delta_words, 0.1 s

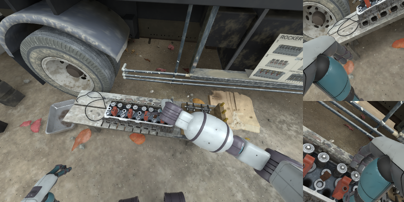R 82 672 366, -1 100 1, 16 -1 99, 64, tips 21 18 153, 34 104 155, 9 101 155. L -431 696 -18, 0 100 0, 10 0 -100, 119, tips 21 13 152, 30 -130 154, 6 -130 154. Base. Head -6 55. Camera 1189, 0 82 57, 100 0 0

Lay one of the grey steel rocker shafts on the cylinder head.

R right 38 up 17 away 5 tipaway 0 close 13t500510500i500493500m500493500 L right 0 B500500500
